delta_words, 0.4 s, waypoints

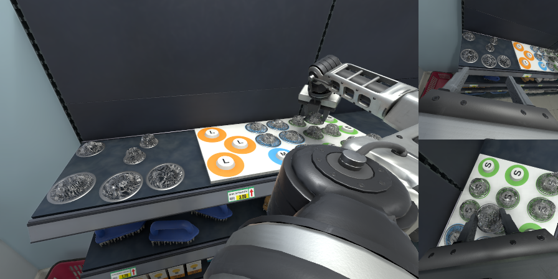R 393 273 585, 37 84 40, 72 1 -69, 48. L -280 126 92, 7 57 82, 99 -12 0, 83. Base. Head -58 33. Camera 1373, 0 54 84, 100 0 0

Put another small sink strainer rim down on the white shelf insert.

R right 116 down 4 away 10 tipaway 1 cw 3 tipright 1 close 9 L right 0 B500500500
